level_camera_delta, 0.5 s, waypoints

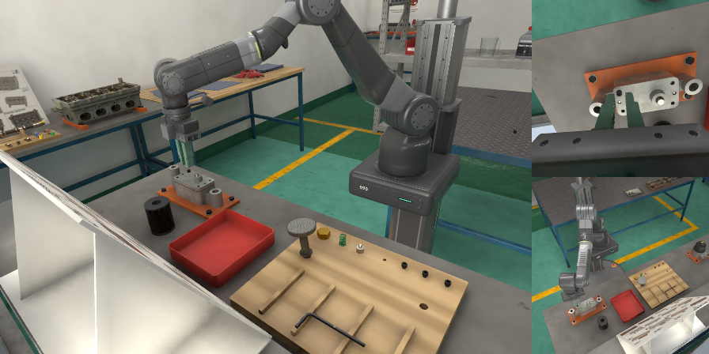R -238 371 830, 0 100 0, 68 0 -73, 15. Base. Camera 465, -3 46 89, 100 7 0

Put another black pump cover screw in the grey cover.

R545472443497443522507 B500500500
